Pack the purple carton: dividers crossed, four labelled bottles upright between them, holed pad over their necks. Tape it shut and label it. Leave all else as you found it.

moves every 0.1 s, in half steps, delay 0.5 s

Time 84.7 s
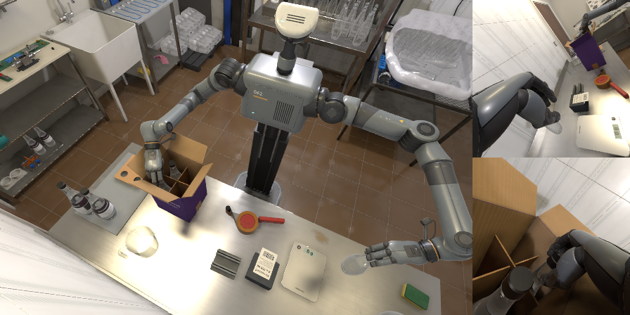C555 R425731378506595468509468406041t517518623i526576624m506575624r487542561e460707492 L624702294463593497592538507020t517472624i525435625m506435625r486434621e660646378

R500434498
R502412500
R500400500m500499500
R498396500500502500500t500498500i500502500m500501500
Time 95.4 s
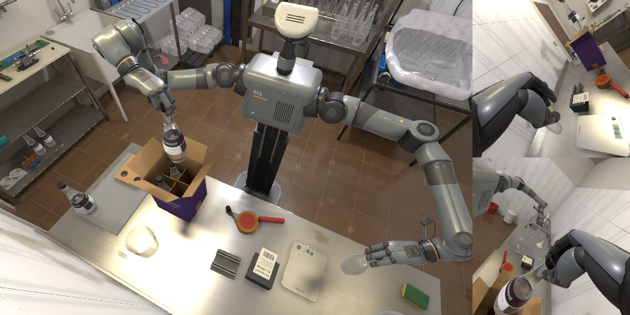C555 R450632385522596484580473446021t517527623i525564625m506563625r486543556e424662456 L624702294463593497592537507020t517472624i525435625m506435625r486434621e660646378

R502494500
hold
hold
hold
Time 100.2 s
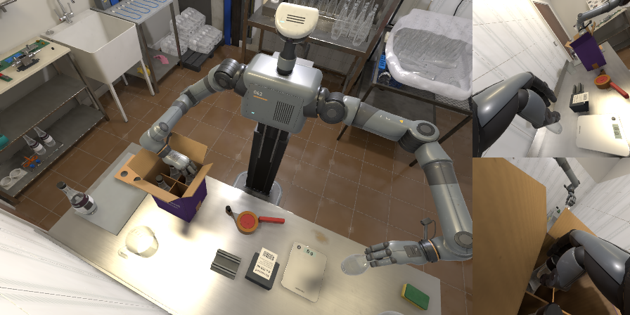C555 R455731387524596486585472455041t517516623i526574625m506574625r487541561e450703483 L624702294463593497592538507020t517472624i525435625m506435625r486434621e660646378

hold
hold
hold
R498500498
hold
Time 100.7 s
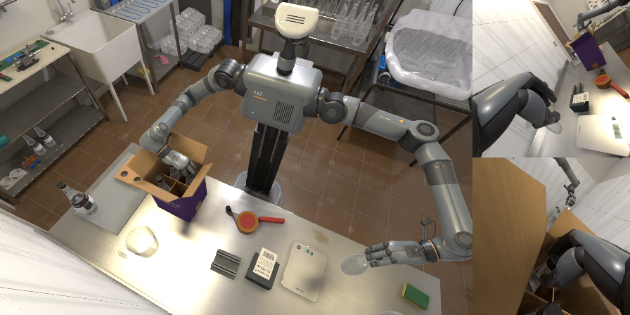C555 R455731387524596486585472455040t517518623i526575624m506575625r487540567e450703483 L624702294463593497592538507020t517472624i525435625m506435625r486434621e660646378

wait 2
R500484502
R500464502
R500438500
R500416500
R502404502
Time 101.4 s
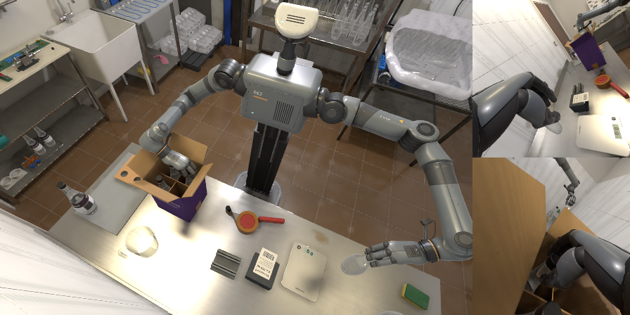C555 R455731387524596486585472455040t517518623i526575624m506575625r487540567e450703483 L624702294463593497592537507020t517472624i525435625m506435625r486434621e660646378

R500398500t500498500i500502500m500502500
R490400495500506500500
R477406491500514500500
R457428485498522498500
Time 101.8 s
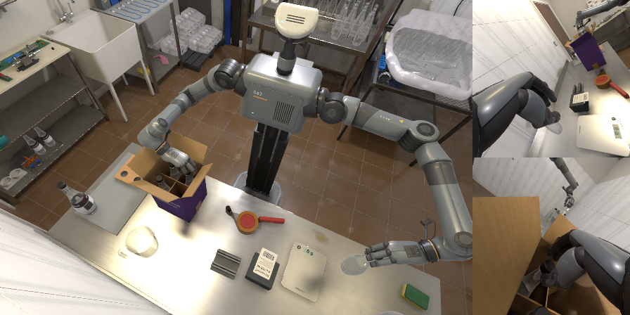C555 R454723387524596486585472455040t517518623i526575624m506575625r487540567e448702483 L624702294463593497592537507020t517472624i525435625m506435625r486434621e660646378

R443452481498530498500
R435476478498534500500
R431490478498536500500
R431498478496536500500
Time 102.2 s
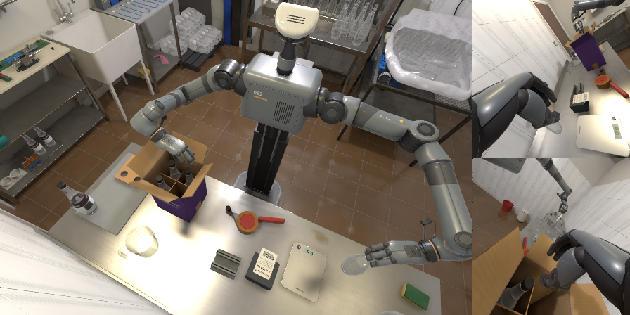C555 R453701386523596485584472453042t517517623i526576624m506576625r487540567e442697479 L624702294463593497592538507020t517472624i525435625m506435625r486434621e660646378

R431502480496536500500
R431504482498536500500
R431502482498536500500
R429502482496536500500
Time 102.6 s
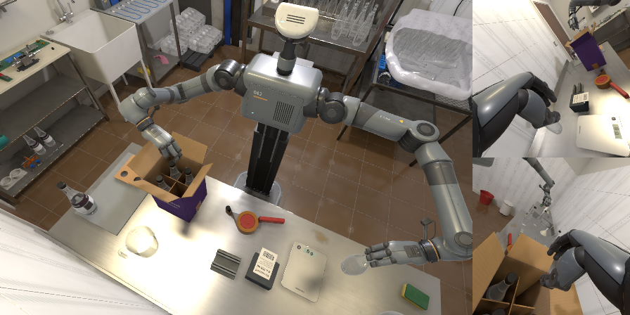C555 R442690382520596480572472437044t517517623i526577624m506577625r487540567e439693477 L624702294463593497592538507020t517472624i525435625m506435625r486434621e660646378

R429502484496534502500
R429502486498534502500
R429502488498536500500
R427502488498536500500
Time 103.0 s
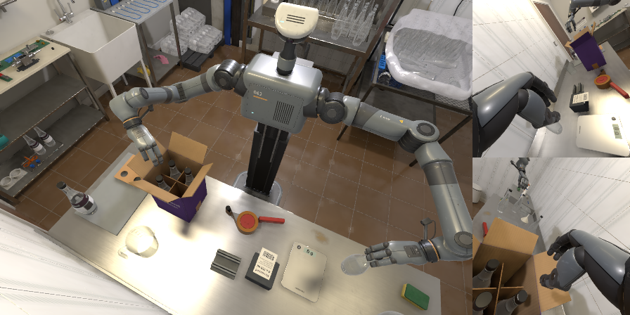C555 R426690378515595474552470420044t517516623i526577624m506577625r487540567e439693478 L624702294463593497592538507020t517472624i525435625m506435625r486434621e660646378

R426502490498536502500
R424502490496536502500
R424502492496536500500
R424502494498536500500
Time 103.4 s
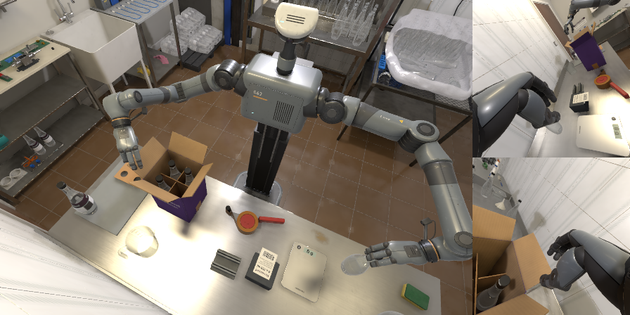C555 R410690374507595469530468410044t517516623i526577624m506577625r487540567e438692477 L624702294463593497592537507020t517472624i525435625m506435625r486434621e660646378

R424502494498536500500
R424502494498536502500
R422502495498536502500
R422502497496536500500
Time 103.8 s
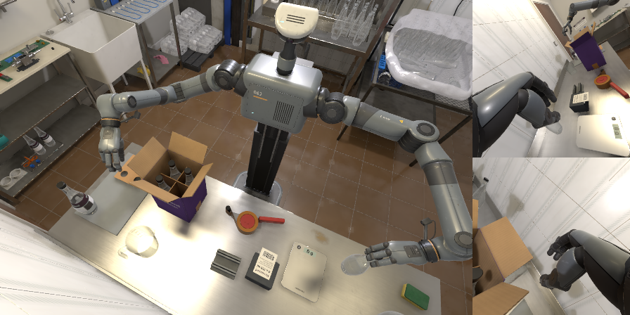C555 R394691371498594467504467406044t517516623i526577624m506577625r487540567e437691476 L624702294463593497592538507020t517472624i525435625m506435625r486434621e660646378

R422502499496536500500
R420504499498536502500
R418506499498536500500
R416514499498536500500
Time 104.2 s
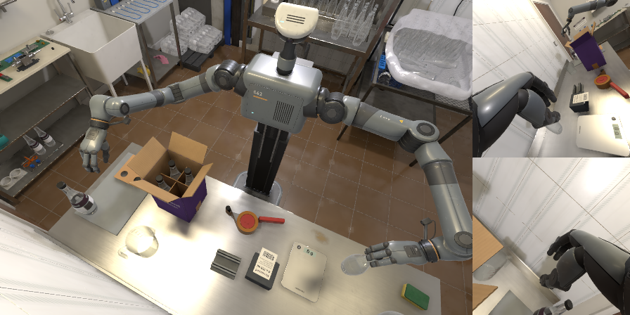C555 R376691370490594467478466409044t517516623i526577624m506577625r487540567e435690472 L624702294463593497592537507020t517472624i525435625m506435625r486434621e660646378

R414524499498536502500
R414540499498532502500
R416552495498530500500
R428564492498524500500
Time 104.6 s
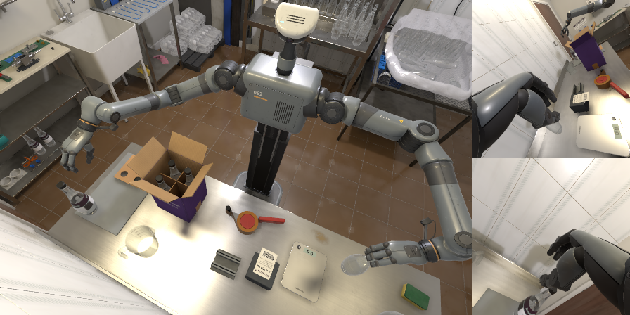C555 R359692370481593469455464419044t517516623i526577624m506577625r487540567e433688466 L624702294463593497592537507020t517472624i525435625m506435625r486434621e660646378

R444568491500516502500
R464558492500508502500
R482538493
R494520498
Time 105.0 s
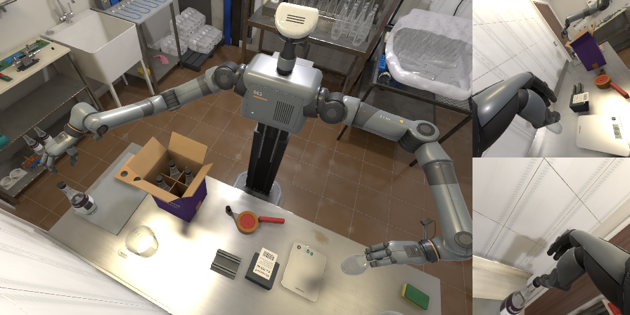C555 R340697370474593474435463433044t517516623i526577624m506577625r487540567e432686456 L624702294463593497592537507020t517472624i525435625m506435625r486434621e660646378

hold
hold
R500500500
R498502498
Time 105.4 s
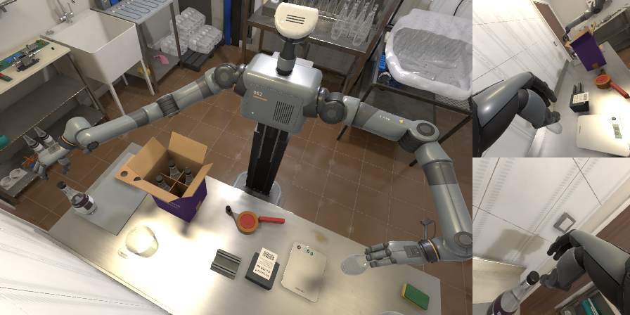C555 R327710369471593476427463442044t517516623i526577624m506577625r487540567e432683444 L624702294463593497592537507020t517472624i525435625m506435625r486434621e660646378

R498514498
R496528496
R494542494
R494550494500502500500
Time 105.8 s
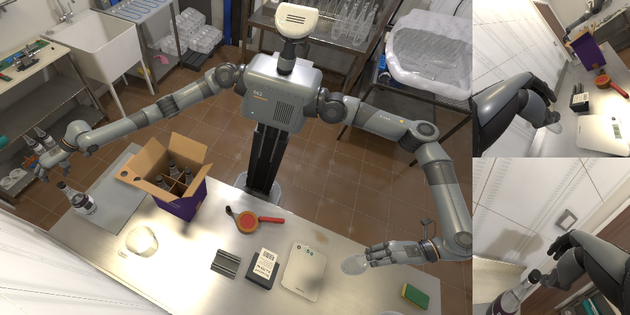C555 R326713368471593476428462442044t517516623i526577624m506577625r487540567e432683442 L624702294463593497592537507020t517472624i525435625m506435625r486434621e660646378

R494552496
R496546496500500500500
R498538496
R498530500
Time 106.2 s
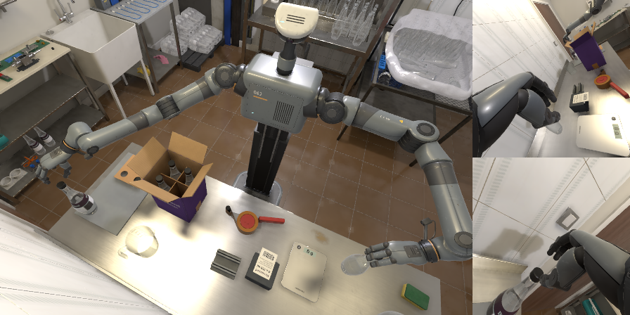C555 R326716368471593477428462442044t517516623i526577624m506577625r487540567e433682440 L624702294463593497592538507020t517472624i525435625m506435625r486434621e660646378

R498516500
hold
hold
Rt500503500i500498500m500497500
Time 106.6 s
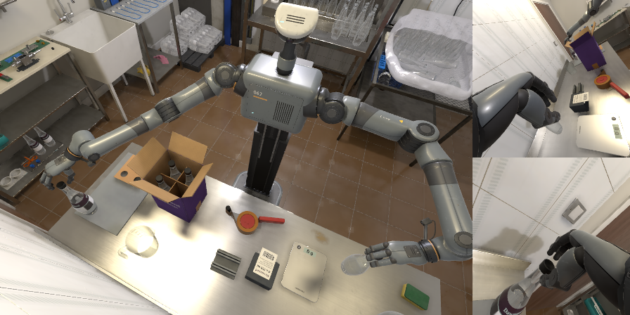C555 R325727367471593477427463442044t517516623i526577624m506577625r487540567e434680434 L624702294463593497592537507020t517472624i525435625m506435625r486434621e660646378

Rt500505500i500495500m500494500
Rt500505500
Rt500504500i500496500m500494500
Rt500504500i500496500m500494500
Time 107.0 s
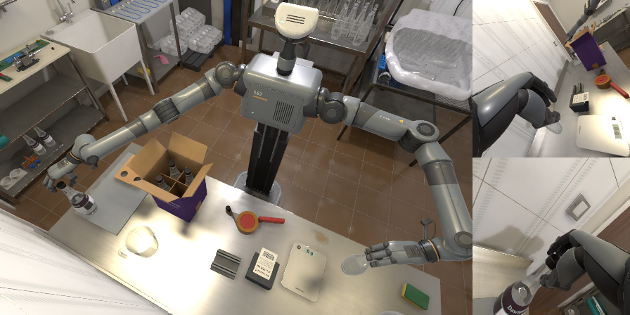C555 R324731366471593476427462442044t517516623i526577624m506577625r487540567e434676429 L624702294463593497592537507020t517472624i525435625m506435625r486434621e660646378

Ri500496500m500494500
Rt500504500i500496500m500494499
Rt500499500i500496500m500494500
Ri500496500m500499500
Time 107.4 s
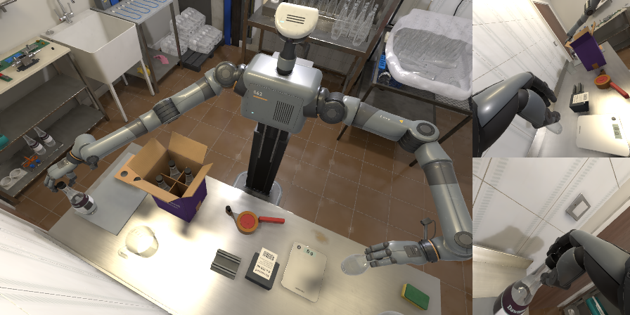C555 R324731366471593477427462442035t517521623i526573624m506571625r487540567e434676429 L624702294463593497592537507020t517472624i525435625m506435625r486434621e660646378

Ri500496500
Rt500503500i500501500m500498499
Rt501516497i500495499m500491497r500500499
Rt502527492i499489496m500486494r500500497
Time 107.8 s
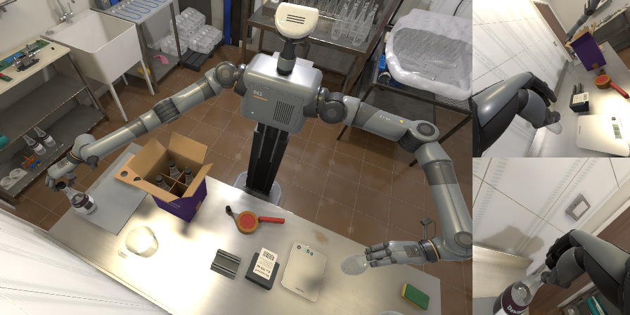C555 R324731366471593477427463442027t517523624i525568624m506565625r487540567e434676429 L624702294463593497592538507020t517472624i525435625m506435625r486434621e660646378

Rt502527492i499487496m500485494
Rt502527491i499486495m500484493r500500497
Ri499486496r500500497
Rr500500497
Rr500500497
R500500502
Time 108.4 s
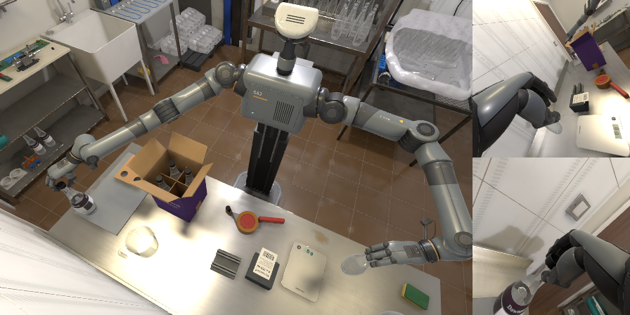C555 R324731366471593477427463442024t517525623i525566625m506564625r487540566e434676429 L624702294463593497592537507020t517472624i525435625m506435625r486434621e660646378

Rr500501497
hold
R500498500
R500482500r500501498
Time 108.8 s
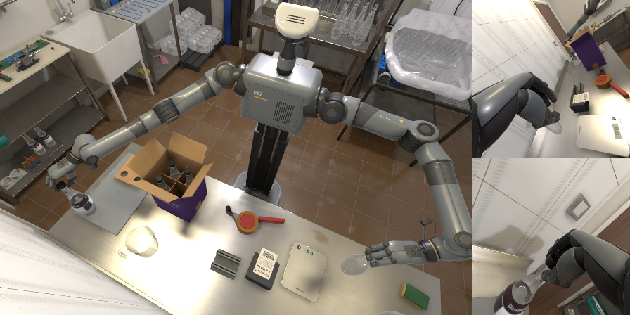C555 R325731366471593477427463442022t517525623i525565624m506563625r487540562e434676429 L624702294463593497592538507020t517472624i525435625m506435625r486434621e660646378

R500460500
R500424500t503529490m500485493r500501499
R504396502t504533488i499486495m500484492
R510376505t504536485i499484494m500482491r500501500
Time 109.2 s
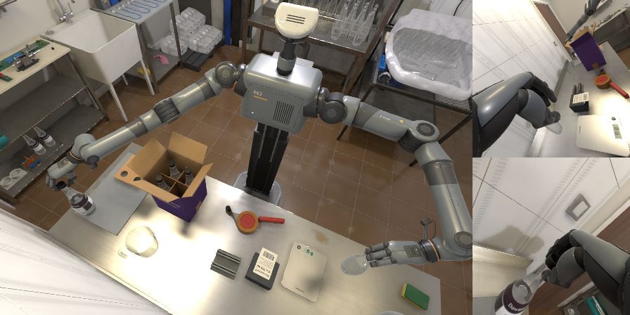C555 R324730367471593477427463442022t517525623i525565624m506563625r487541558e434677430 L624702294463593497592537507020t517472624i525435625m506435625r486434621e660646378

R512374507t504537485
R512380505
R510384505
R510386505
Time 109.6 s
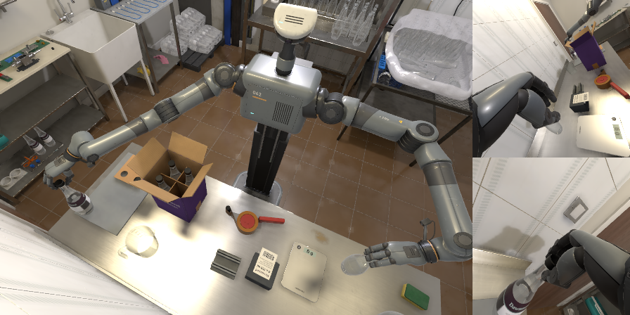C555 R324724366471593477427463442022t517525624i525564624m506562625r487542557e433680435 L623702293463593497593537507020t517472624i525435625m506435625r486434621e660646378

R512384505
R514382505
R518382507500498502500
R526386504500494502500
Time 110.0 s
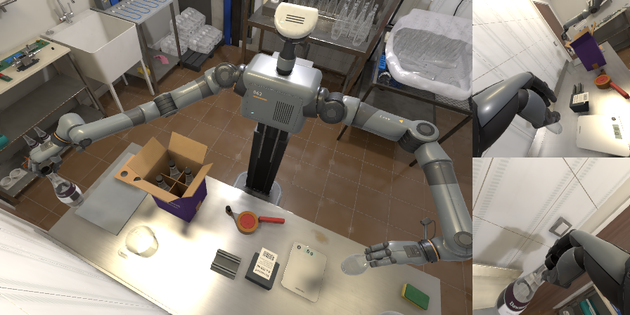C555 R325699367471593477427463443021t517525623i525564624m506562625r486543557e430678441 L624701294463593497592537507020t517472624i525435625m506435625r486434621e660646378

R534390500500492500500
R546398499500488500500
R560402496498484502500e491472510
R572412494498478500500
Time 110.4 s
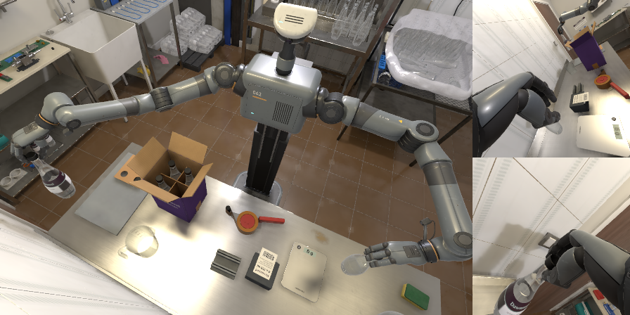C555 R327676368471593477427463443021t516525623i525564624m506562625r486543557e428670441 L623701294463593497593537507020t517472624i525435625m506435625r486434621e660646378

R585424491500474500500
R593436489500470500500
R599446490500468500500
R603458490500468500500
